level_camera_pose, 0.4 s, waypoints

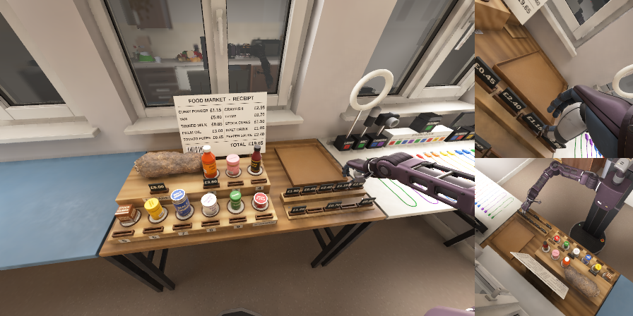R 445 471 428, 18 98 8, -12 -6 99, 21, tips 13 22 104, 20 56 105, 5 56 105, -8 34 56, -18 33 50. Base. Head -8 40. Camera 610, 0 65 76, 100 0 0
R611618357518598508488494599021t500500500i500500500m500500500r500500500l500500500 B500500500 E500500

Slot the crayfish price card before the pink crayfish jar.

R631623364520598509488493599021r500501499l500500498
